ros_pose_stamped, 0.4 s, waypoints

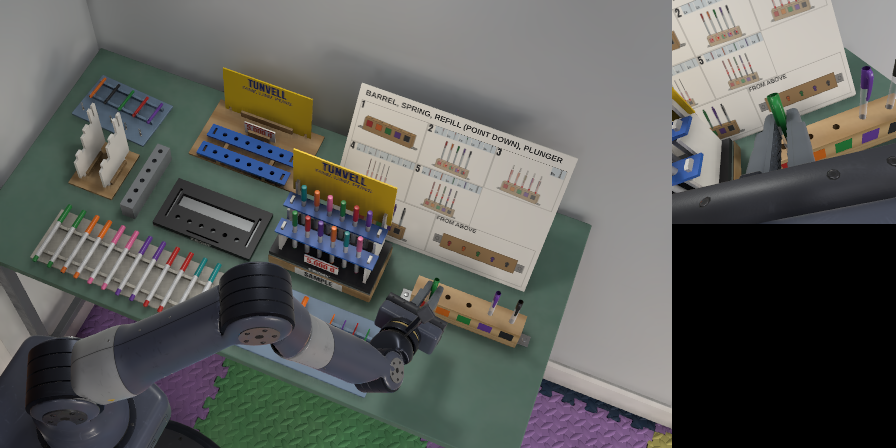R 511 -441 154, 94 -11 -33, -12 -99 0, 9. Base. Camera -286 -540 1689, 48 17 -86, 41 -91 4
pose: {position: {x: 0.5108, y: -0.4412, z: 0.1539}, orientation: {x: 0.813, y: -0.047, z: 0.579, w: 0.034}}
gripper: {position: 0.0088}
base: {forward: 0.0000, left: 0.0000, turn_left: 0.000}

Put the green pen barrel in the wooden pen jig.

pose: {position: {x: 0.5438, y: -0.5034, z: 0.1652}, orientation: {x: 0.712, y: -0.065, z: 0.697, w: 0.061}}
gripper: {position: 0.0000}
base: {forward: 0.0001, left: 0.0002, turn_left: 0.000}
